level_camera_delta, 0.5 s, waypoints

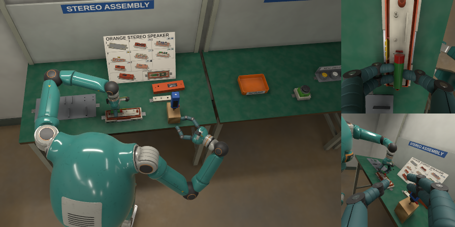R 122 1347 750, -79 7 60, 52 -43 74, 35, tips 0 -26 145, 12 25 146, -12 25 146. L -234 1539 925, 0 100 0, 14 0 -99, 13, tips 0 16 129, 12 -14 130, -12 -14 130. Base. Camera 1591, 4 86 51, 100 -5 0

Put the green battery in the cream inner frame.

R500500500500500500501t500500500i500500500m500500500 L500510500500500500487t500497497i500503499m500503499 B500500500
